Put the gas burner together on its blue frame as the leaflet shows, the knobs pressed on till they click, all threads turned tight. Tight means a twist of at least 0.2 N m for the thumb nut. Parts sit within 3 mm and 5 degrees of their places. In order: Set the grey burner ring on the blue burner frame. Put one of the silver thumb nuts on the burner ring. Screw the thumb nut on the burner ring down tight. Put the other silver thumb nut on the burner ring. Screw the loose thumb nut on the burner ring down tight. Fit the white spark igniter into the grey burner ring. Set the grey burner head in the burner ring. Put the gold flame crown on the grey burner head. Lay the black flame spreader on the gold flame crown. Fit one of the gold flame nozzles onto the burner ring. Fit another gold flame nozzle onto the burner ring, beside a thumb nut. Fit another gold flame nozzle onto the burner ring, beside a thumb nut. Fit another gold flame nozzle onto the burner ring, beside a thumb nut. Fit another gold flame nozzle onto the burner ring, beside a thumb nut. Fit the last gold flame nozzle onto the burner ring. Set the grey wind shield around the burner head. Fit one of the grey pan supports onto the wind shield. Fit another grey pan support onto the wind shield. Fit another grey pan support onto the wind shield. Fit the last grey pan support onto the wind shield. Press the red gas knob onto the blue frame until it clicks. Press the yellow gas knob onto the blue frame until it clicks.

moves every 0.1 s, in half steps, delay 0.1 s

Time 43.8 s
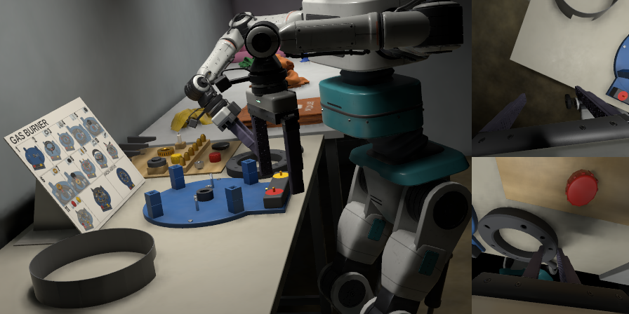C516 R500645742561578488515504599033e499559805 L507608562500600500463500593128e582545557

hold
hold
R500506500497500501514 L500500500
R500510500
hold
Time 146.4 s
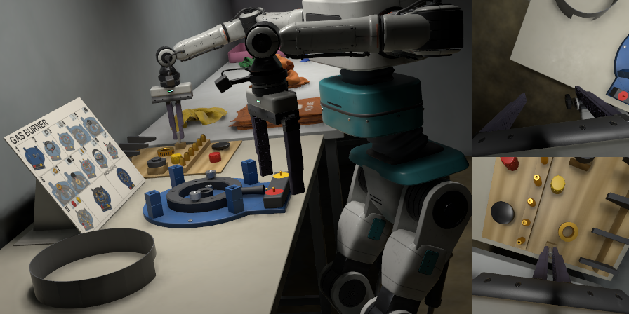C516 R434638803500600500400500502010e507557812 L507608561500600500463500593128e582546556

R520426454
R528446429
R536472411499500497500
R538488401
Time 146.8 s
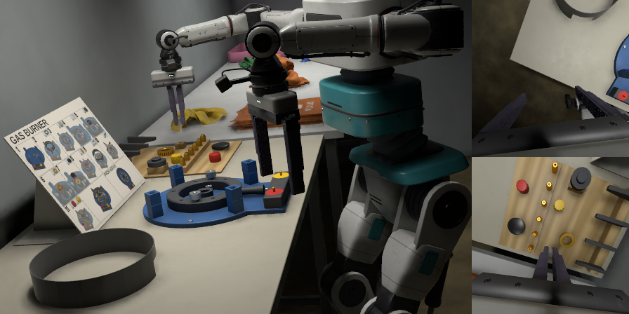C516 R439625792499600501400499502010e511555814 L507608561500600500463500593128e582546556

R537494398
R535498397
R535498397e478486484
R532496399
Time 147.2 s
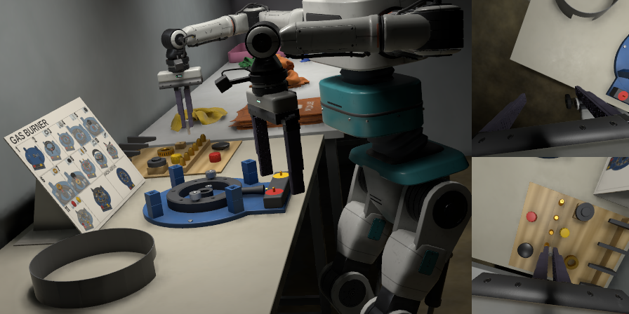C516 R447624770500600500400500502010e509555813 L507608561500600500463500593128e582546556

R530494398
R529496397
R527496396
R523496395
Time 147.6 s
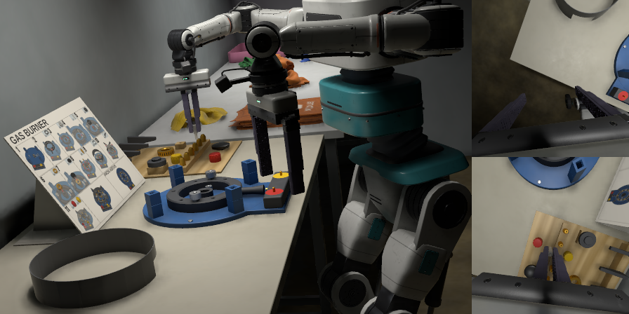C516 R454623748500600500400500502010e502552807 L507608561500600500463500593128e582546556

R520496396e447480445
R520496396
R519494395
R517496394
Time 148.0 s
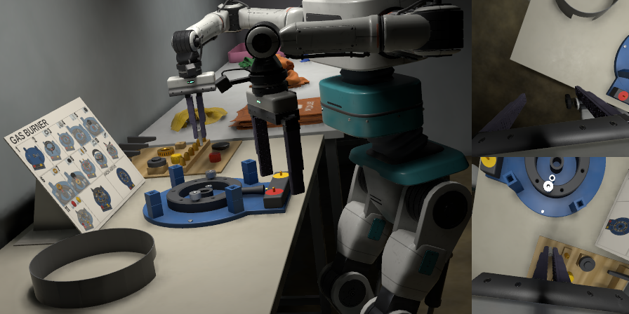C516 R459622725500600500400500502010e490548795 L507608561500600500463500593128e582546556

R512496394
R510496394
R510496395e464488411
R506496394e470488407
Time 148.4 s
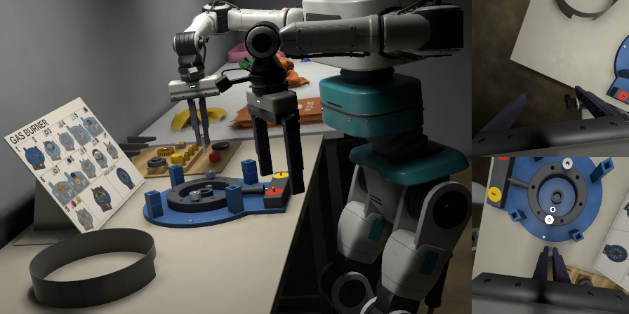C516 R462621702501600500400501502010e480546777 L507608561500600500463500593128e582546556

R503500395e476492403
R503524406
R502546423
R501554452
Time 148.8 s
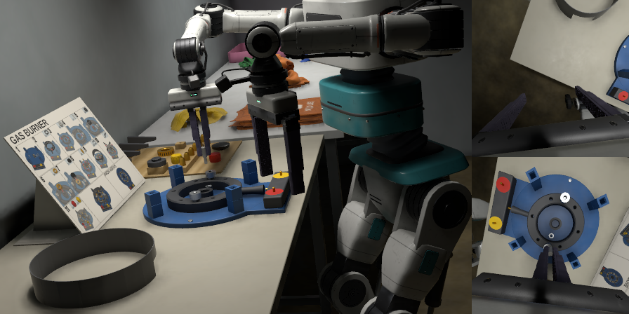C516 R463624680501600501400501502010e474545756 L507608561500600500463500593128e582546556

R500548480
R499528497
R499510502
hold
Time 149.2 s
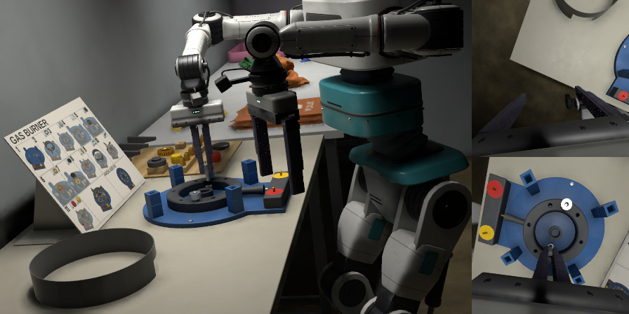C516 R463632676500600500400500502010e473550749 L507608561500600500464500593128e582546556

R500500500
R500502500
R500510500
R500522500
R500526500
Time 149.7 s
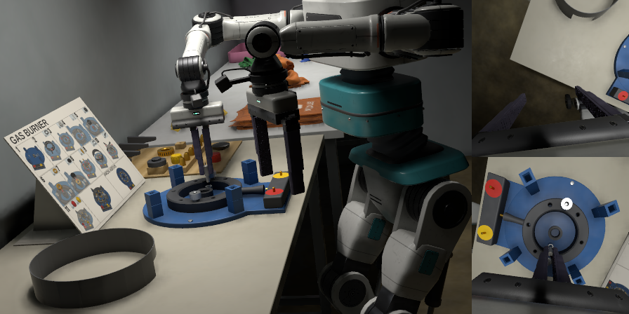C516 R463634676500600500400500502010e473551749 L507608561500600500463500593128e582546556

R500526500
R498524499
R500522500
R500514500
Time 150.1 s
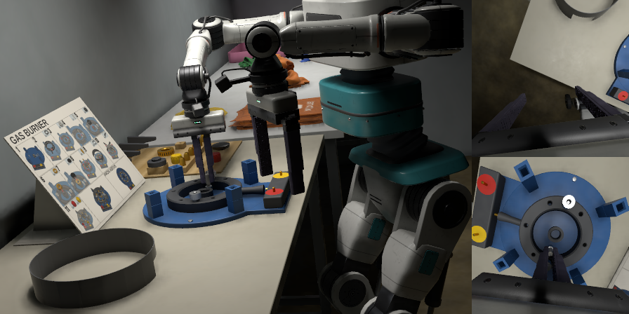C516 R463640676500600500400500502010e473554748 L507608561500600500463500593128e582546556

hold
hold
R500502500500500500511
hold
hold
